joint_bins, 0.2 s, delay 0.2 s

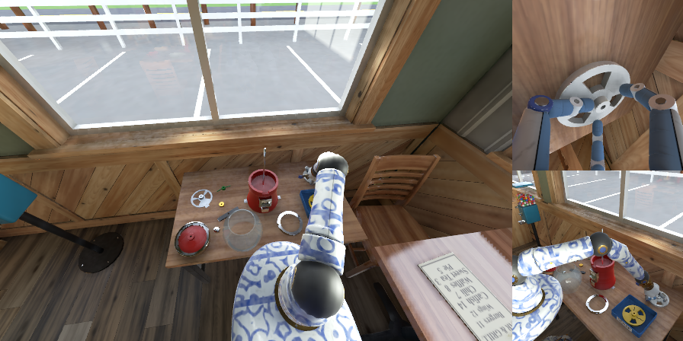R joints 26 76 -1 68 10 3 -9, 680 -315 20, 49 -25 -84, 74 -38 55, 53, tips 0 -14 132, 39 22 147, -39 22 147. Torso joints 581. Base. Head -7 49. Camera 18 141 883, 66 -8 -75, -12 -99 0

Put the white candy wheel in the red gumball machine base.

127 128 127 126 128 130 128 96 128 128 128 128 128 128 128 128 128 128 128 128 128 128 128
